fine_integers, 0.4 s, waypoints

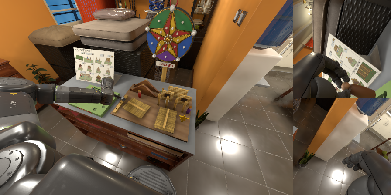R 381 -396 461, 0 0 -100, 98 -17 0, 96, tips 15 -12 123, 21 106 124, 4 106 125, -13 107 122, -28 104 102. L 495 491 140, 30 68 -67, -86 -11 -50, 9, tips 15 -35 124, 24 -60 125, 6 -57 125, -10 -43 56, -22 -42 51. Base. Head 20 46. Camera 73 28 608, 64 24 -73, 34 -94 0
38111,-39627,46117,24047,20177,32,9600,1494,-1202,12307,2111,10564,12424,394,10633,12532,-1255,10668,12163,-2815,10436,10223,49457,49051,14017,-18722,13504,2149,910,1459,-3450,12381,2435,-6001,12534,578,-5720,12498,-1014,-4276,5552,-2216,-4183,5075,0,0,0,3494,8042

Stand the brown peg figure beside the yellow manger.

38097,-39616,46134,24053,20179,33,9600,1492,-1200,12307,2113,10562,12425,393,10631,12533,-1256,10666,12164,-2816,10434,10224,48342,56408,10699,-19304,12750,2573,0,1553,-4280,12172,2235,-5401,12334,560,-5288,12355,-1067,-4228,5602,-2172,-4162,5086,1,-3,0,3478,8031
